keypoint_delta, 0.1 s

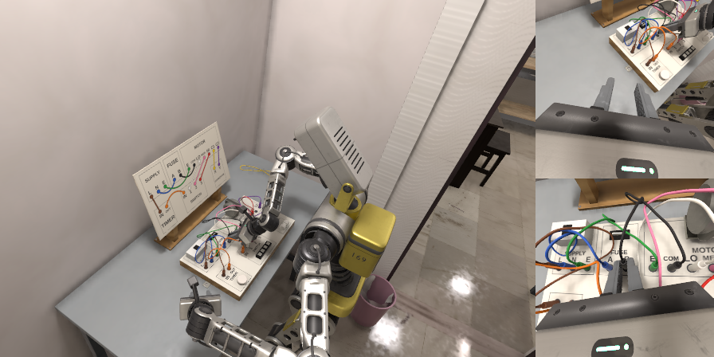R -24 1052 884, -66 73 21, 31 1 95, 11. L -96 942 550, -13 66 74, 98 0 17, 36. Base. Camera 1960, 8 63 77, 99 -12 0

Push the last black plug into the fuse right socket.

R496495501520515505514514484 L500500500 B500500500
